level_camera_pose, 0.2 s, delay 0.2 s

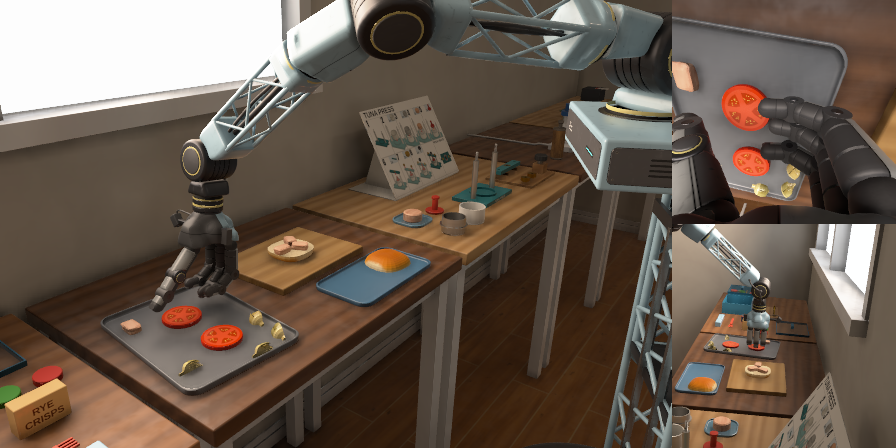R -268 568 1071, -8 99 -10, 61 13 78, 85, tips 0 -117 161, 30 -18 149, 0 -9 162, -30 -18 149. Base. Camera 606, 0 36 93, 100 0 0
R433642518492599490561513578085t500500500i500500500m500500500r500500500 B500500500

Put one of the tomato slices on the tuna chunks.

R433648518492599490561513578085t500499500i500500499r500500499
